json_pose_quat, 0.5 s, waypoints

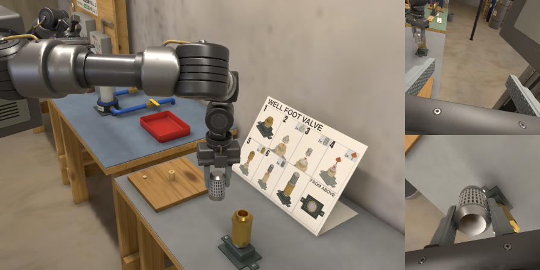R 481 -432 960, 1 0 -100, 83 -56 0, 44. L 358 118 1190, -34 -92 -22, -94 34 4, 110. Camera -145 -1073 1601, 58 66 -48, 75 -66 2
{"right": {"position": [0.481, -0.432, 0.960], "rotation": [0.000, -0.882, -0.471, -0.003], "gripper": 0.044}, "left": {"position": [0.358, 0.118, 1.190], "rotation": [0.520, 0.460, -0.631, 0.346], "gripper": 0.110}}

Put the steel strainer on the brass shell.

{"right": {"position": [0.475, -0.536, 0.992], "rotation": [-0.002, -0.751, -0.660, -0.001], "gripper": 0.034}, "left": {"position": [0.358, 0.118, 1.189]}}
